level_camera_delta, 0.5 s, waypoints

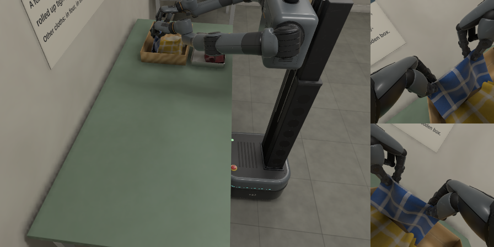R -148 814 1584, -51 85 -15, -85 -52 -6, 0, tips 17 35 125, 24 51 125, 6 51 124, -14 43 56. L -163 817 1448, -45 85 26, 82 52 -26, 0, tips 16 -34 124, 24 -51 125, 6 -52 125, -14 -42 56. Base. Camera 963, 1 73 68, 100 -1 0

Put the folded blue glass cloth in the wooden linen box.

R563548493500510478499t501521493i499490497m500492496r500500500 L559553494494494480499t503481494i499511496m500508496r500500501 B500500500
